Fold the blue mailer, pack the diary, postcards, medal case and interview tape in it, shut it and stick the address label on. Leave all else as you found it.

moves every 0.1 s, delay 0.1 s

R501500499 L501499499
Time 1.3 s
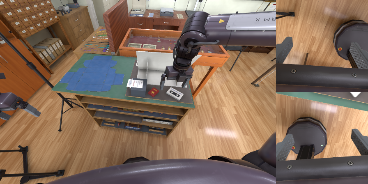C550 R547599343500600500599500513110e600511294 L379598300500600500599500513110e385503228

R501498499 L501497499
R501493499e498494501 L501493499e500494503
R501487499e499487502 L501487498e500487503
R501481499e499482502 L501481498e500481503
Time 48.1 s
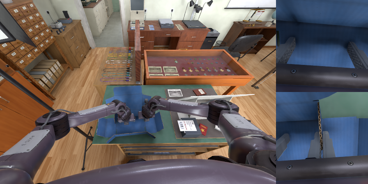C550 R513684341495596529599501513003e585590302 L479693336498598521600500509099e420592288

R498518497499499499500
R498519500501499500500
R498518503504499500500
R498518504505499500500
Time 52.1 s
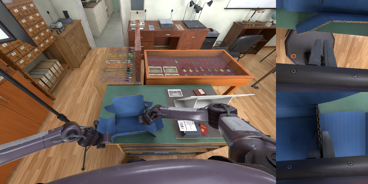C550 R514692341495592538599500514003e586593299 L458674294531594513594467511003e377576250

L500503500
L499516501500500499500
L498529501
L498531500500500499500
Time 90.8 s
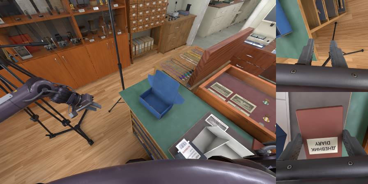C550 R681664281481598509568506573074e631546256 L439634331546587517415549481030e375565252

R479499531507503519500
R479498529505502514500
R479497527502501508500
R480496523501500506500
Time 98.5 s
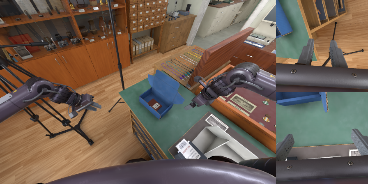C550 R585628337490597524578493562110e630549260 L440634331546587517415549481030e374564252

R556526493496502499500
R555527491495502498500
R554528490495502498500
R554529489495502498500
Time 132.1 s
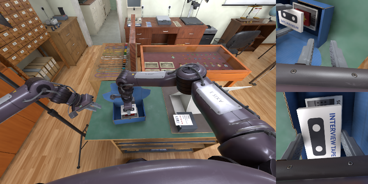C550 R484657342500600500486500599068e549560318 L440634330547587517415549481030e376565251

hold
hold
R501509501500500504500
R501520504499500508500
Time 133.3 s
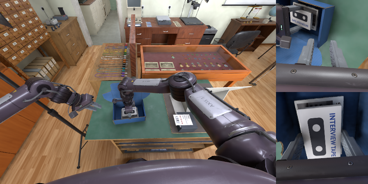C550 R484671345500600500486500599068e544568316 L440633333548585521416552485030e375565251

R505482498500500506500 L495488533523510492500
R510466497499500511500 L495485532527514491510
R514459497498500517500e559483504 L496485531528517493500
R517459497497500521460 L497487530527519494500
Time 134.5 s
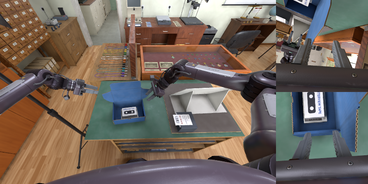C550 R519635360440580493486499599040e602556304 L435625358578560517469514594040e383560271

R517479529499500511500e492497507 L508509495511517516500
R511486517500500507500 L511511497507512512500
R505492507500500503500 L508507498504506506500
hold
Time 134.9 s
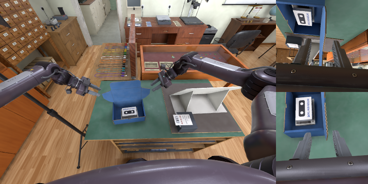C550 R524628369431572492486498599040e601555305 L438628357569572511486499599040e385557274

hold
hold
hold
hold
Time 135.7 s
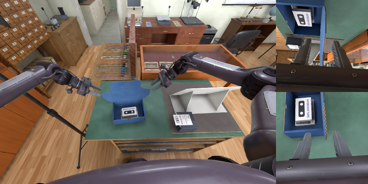C550 R524629369431572492486498599040e600555305 L438628357569572511486498599040e385557275

hold
R487511501497499500494 L511512503497500500494
R475522503494499499500 L521524507494499500500
R474525501 L522526507
R480520498 L518520503499500500500
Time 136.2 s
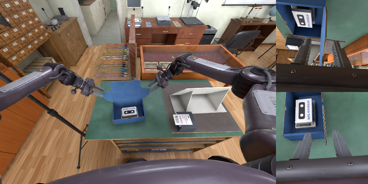C550 R519633370432572488485503599040e593557310 L443634360569572508486502599040e390559280

R490509496500500500494 L511509498500500500494
R498501495
R501499497501500500494 L500498498501500500494
L500500499
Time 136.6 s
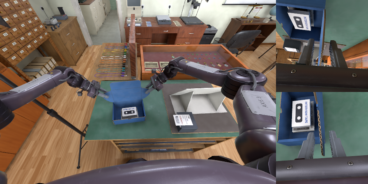C550 R513639369432572486485504599028e590560311 L448639360569572507486504599029e393562281

R500500499500500500494 L500500500500500500494
hold
R500499499500500500495 L501499498500500500494
L501499497
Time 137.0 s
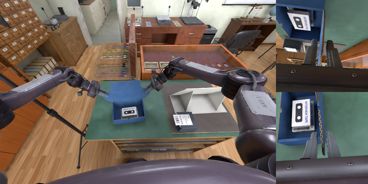C550 R513639369432572487485504599011e590560311 L448639360569572507486504599011e393562282

R501498498500500500497 L500499498500499500497
hold
R500499498500500500497 L501499499500500500497
L501499499
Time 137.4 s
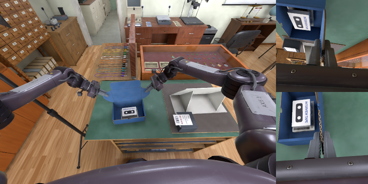C550 R513639369432572487485504599005e590560311 L448639360569572508485504599006e393562282

hold
R500500497500502500500 L501499497500499500500
R500501494501511498500 L501500494501490503500
R501501490503522495504 L502501490501478506504
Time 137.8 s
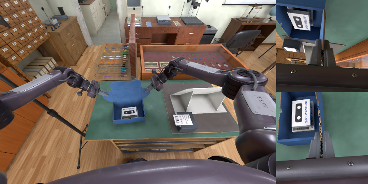C550 R514639369432572488486504599002e591560310 L448639360569572508485504599002e392562281

R500502485503533492500 L504502486501467508500
R499502484502540491500e528507475 L506502484500460509500e480505467
R496502484500546492500e514507485 L508502485498454508500
R494503484499551493500e496510500 L510503486497451506500
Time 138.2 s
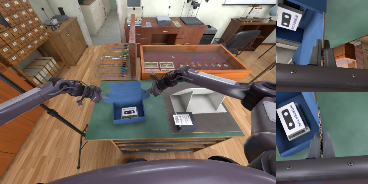C550 R514640365442578521532498595003e606565299 L449640356550578537442498581003e381566265

R492504485497551496500e480517512 L513504488496450503500
R490505487496549498500e463534517 L514505490495451501500e528529528
R490505489495545500500e452540518 L514505492496455498500e537535531
R490505491496541503500 L513505494497460496500e542531532
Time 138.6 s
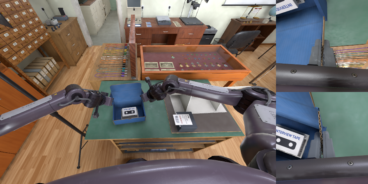C550 R510641358481583552593498537003e594578303 L454641350504583555400498510003e390577273

R494507491501527504500 L510507492501474497500
R499511487508511503500 L506511487508490499500
R502515483511501502500 L505515483511500500500
R502517483511498502500 L504518482511503501500
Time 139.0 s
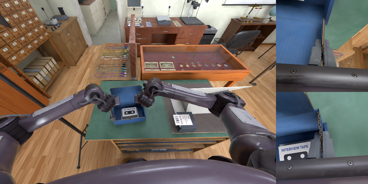C550 R508642354495580560600502506003e588583304 L458642347488579560403502478003e395582275

R502516487509497501500 L503517486509504501500
R502514491507496500500 L502515490506504502525
R502510495504497499500 L501511494503504501500
R502506498 L500507497
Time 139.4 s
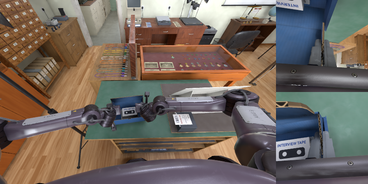C550 R508648349491569572599503510003e594575305 L458648342488569572402502481003e389575274

L500505499499501500500
R501503500
hold
hold
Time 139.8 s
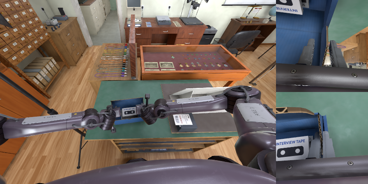C550 R509648348490568573599502511003e595573305 L458650341489568572401502483028e389572274

L500492491501500493500e489492490
L499483481502500482500e477479477
L498480476503501475500e472473468
L497480477503501472512e474480460
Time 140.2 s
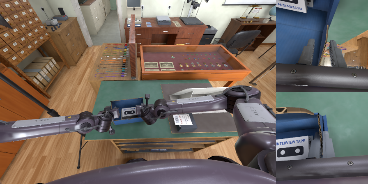C550 R509649348490568573599502511003e594573305 L458646337498568573403515483028e383568269

L495482485498500471500e477482456
L493487494489501472500
L491490497482503471500
L489491496479503470500
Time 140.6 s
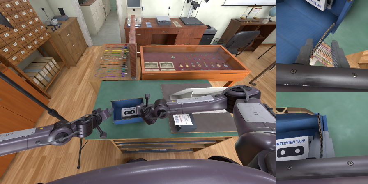C550 R509649348490568573599502511003e595573306 L456639331528566570418554482040e374559251

L489490496478503469500
L490489496478504468500
L492488498478504467500
L496487501478504467500
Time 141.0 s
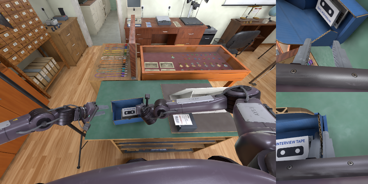C550 R509649348490568573599502511003e595573306 L450634329566560544454579460040e371555241

L501486505479504468500
L505487507479503468500
L508488508479503467500
L509489509479503467500
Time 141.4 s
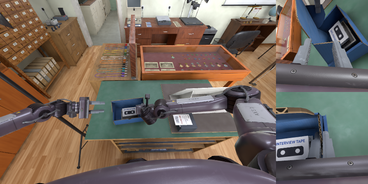C550 R509649348491568573599502511003e595573305 L450629331590536527487578438040e373558248

L507492506483503474500
L504496501492502487500
hold
hold
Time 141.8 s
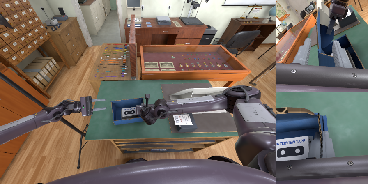C550 R509649348491568573599502511003e595573305 L452626334598506518510561421040e377570254

L501499500
hold
hold
L501499500
hold
L501500500
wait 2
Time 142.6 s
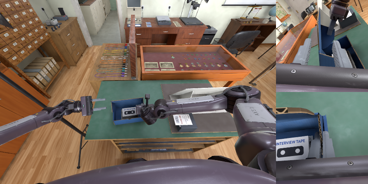C550 R509649348491568573599502511003e595573305 L453626335598506518511561422040e377570254

R501503500499500500490 L517497505494499499482
L532496509489499498500
L533498508492500499500e508505515
R501503500499500499526 L525500504
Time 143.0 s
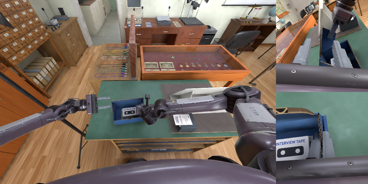C550 R509649348490568573599502511003e595573305 L461625337598505518512553416040e379572256

L513499502
L504500499500499500475
hold
hold
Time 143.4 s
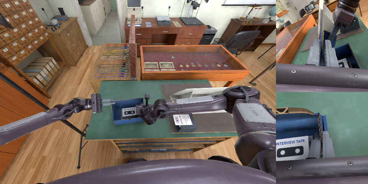C550 R509649348491568573599502511004e594574305 L466625338598506518513552416003e380573259

hold
L500500499
hold
R501498497500500502500
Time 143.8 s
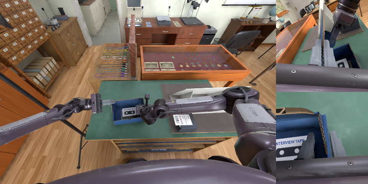C550 R509650348491569572599502511029e594574305 L466625338598506518513552416002e380572259

R504490489499500511500
R507481481497500520500
R509479478496500526500
R510480480496497526540e540479469
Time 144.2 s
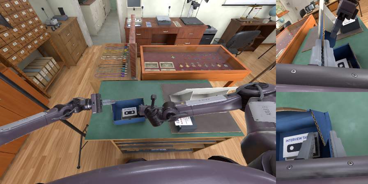C550 R511645342477568570597523510029e602567302 L466625338598505518513552416002e380572259

R512480490499482511540
R514481498503466496540
R515484500504459489540e525479466
R517485500503459487540e518483474
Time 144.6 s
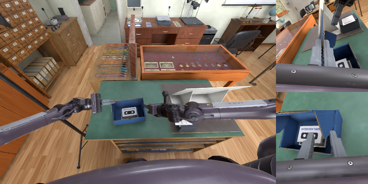C550 R516636339448565555585532542036e618556287 L466625338598506518513552416002e380572259

R517484500503459487526e508484488 L500502497505500501500
R517484500504458486500 L501503495511500502500
R517484500504458486500 L501504494514500502500
R513485502503461487484 L501505494516500503500
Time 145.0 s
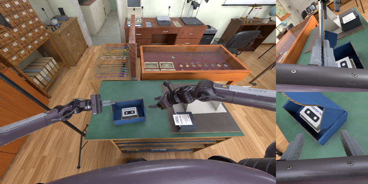C550 R523629339437574522547514587070e623549280 L466626337598505519512561422002e379572259

R490488510503473488500 L501508491526500504500
R464492517504485489500e460482551 L501512489537500505500
R451496517504490490500e453483551 L501514490542500506500
R449498511505491491500e449487544 L500515491544500506500
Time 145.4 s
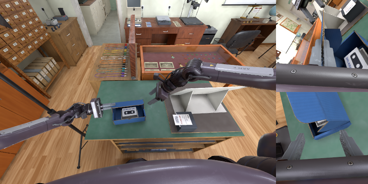C550 R515625344446584504514505599059e612542294 L466630333598503520507589456002e379573258

R450502499505491491500 L500516493545500506500
R451506490505491491500 L501515495545499507500
R452508485505491492500 L501515497545499506500
R452508483505491492500e444496522 L501515498544500506500e514514514
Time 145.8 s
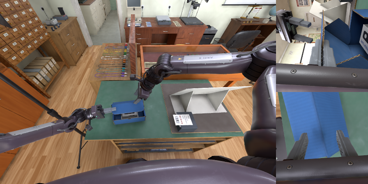C550 R493626343457590503500497600054e591537311 L467637330598498521497598521002e382576260

R453509481505491492500e440495517 L501512500538500505500e515513514
R457510483504491492500 L501509501531500504500
R474518490502495495500 L501505500518500503500
R492525498 L501501499506500501500
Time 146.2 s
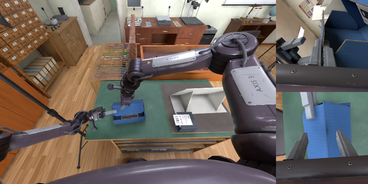C550 R474631335468595504486491599054e566536318 L467642331598495519490574567002e388582265

R502521501
R504512500 L503498499
R502504500
hold
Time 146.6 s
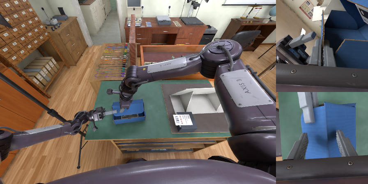C550 R473639336468595504486491599054e562541319 L467642331598495519490572568002e388582265

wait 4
R502499499
L501499498
hold
hold
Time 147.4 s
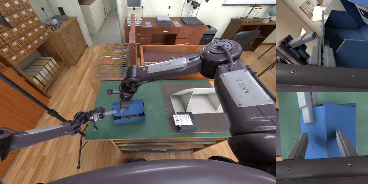C550 R473639336468595504486491599054e562541319 L467642331598495519490572568002e388582265

hold
R501502501501500500500 L500499498501500500510
R501504503 L499499498
L489499496
L477499495499500501500
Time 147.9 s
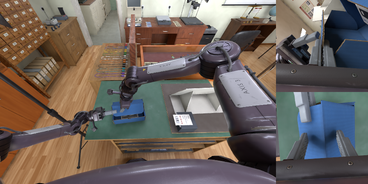C550 R473641337468595505486490599054e561542319 L465642330598495519490572569006e387582264

R500500498499500500500 L469495493493498505500
R500502498498500500500 L468491496487496509488
R501502498498500500500 L474497512479494513500
R502502498498500500500 L482506529473493514500
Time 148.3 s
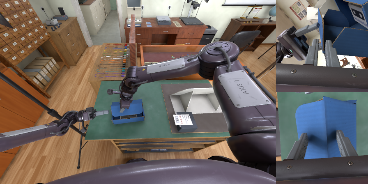C550 R473641337469595503486493599054e561542320 L453640330597508524480580556012e381573260

L486510537471492514500
L486511538471492515500
L485510538471492515500
L488511538473492515500
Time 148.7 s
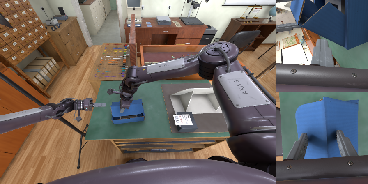C550 R473641336469595501486495599054e561543320 L445645346589539524457589513000e381562266

L503515541483496513500
L521520543493499511500
L536526534497501510500
L545529522498501509500
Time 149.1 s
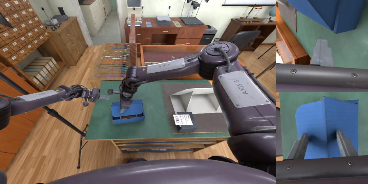C550 R473641336469595501486495599054e561543319 L449653364579559517441580491000e394562283

L549532510499501509500
R501500500501500500493 L547529503499501508500
L530518497499501505500
R501501500502500500487 L511505493
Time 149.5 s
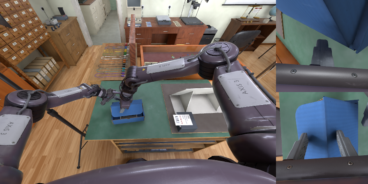C550 R473641336468595501486494599054e560543319 L468666369571569513432572490000e412569294

R501505499508500501500 L501500492
R501510498515500502485e502501500 L500499494
R501512499519500502500 L501499495
R501511502520500503500
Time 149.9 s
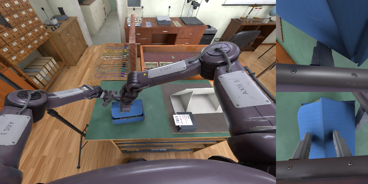C550 R473645336466592519486475596040e562543319 L469667367571569514431572490000e410568294

R501511504519500503500 L502500498500500500500
R501510504517501502500
R501508503513501501500
R501507503509500501500
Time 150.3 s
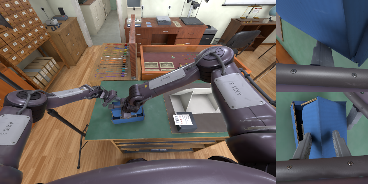C550 R473648336463585538487455588039e561546320 L469667367571569514431572490000e410568294

R501507502506500501500
R502507500505500501500e495503501
R502509499505500501500
R502510499504500500500
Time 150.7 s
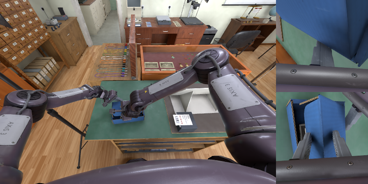C550 R473651336462581545487447584040e560548320 L469667367571569514431572490000e410568293

R502510499504501500500
R502510499502501500521
R502509495490500498500
R503507490477500497537
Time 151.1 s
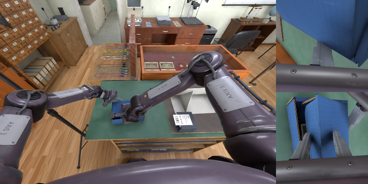C550 R473655335463582544487449585041e559551320 L469667367571569514431572490000e410568294

R503506486472500496500e504498501
R503505486473500496500
R502505489478500497500
R502508493484500498500
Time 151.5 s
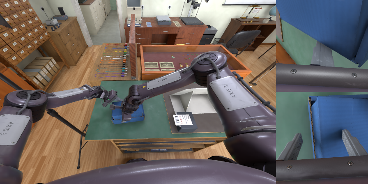C550 R474657330467594510486485598078e560551319 L469667366571569514431572490000e410568293

R501511495491500499500
R501513496
R501512496
R501510497
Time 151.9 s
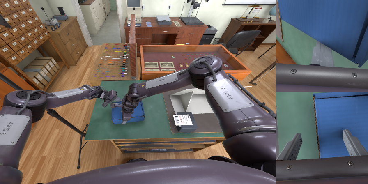C550 R474662328468595502486493599078e559554319 L469667366571569514431572490000e410568293

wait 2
R501501499
hold
R501499498 L500498500
R501487498 L495492505
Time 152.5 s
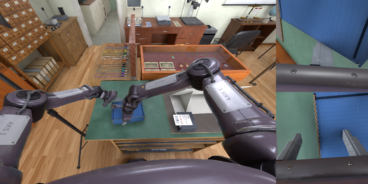C550 R474664329468595503486492599078e558555319 L469667367571569514432572490000e410568293

R502473500501500500460e505483501 L488483509
R506467506509501503460e514477501 L480475505500496499500
R511468512519503505460 L474469497499492496500e474480488
R520471523526505506500 L466462491497486493500e462480478
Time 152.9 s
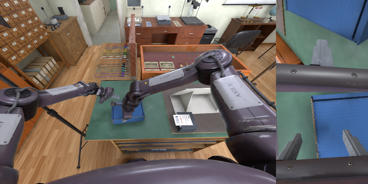C550 R476653330466593512487482598078e562549319 L462659369571568517433573487000e407564292

R528473532530507506500 L461460487494479491500
R531475535531510505462 L462463485489474489500
R529478532530511503500 L466465483484473487500
R524483525524510501500e514510497 L468462481480473487500
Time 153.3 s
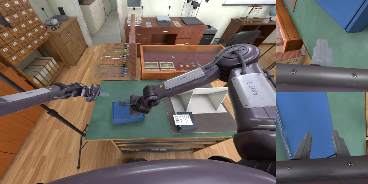C550 R487641344463575555501441581038e575543317 L445642364572561533454578457000e387556277

R516489516516508500500 L470459481479475489500
R509495507509505499500 L478464486483481492500
R504498502 L486474491487488495500
L494487496493494498500
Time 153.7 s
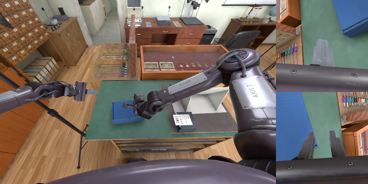C550 R493637351470561573508425566028e579546317 L433626357569560541486566426000e376551259

L500495499498498499500
hold
hold
hold
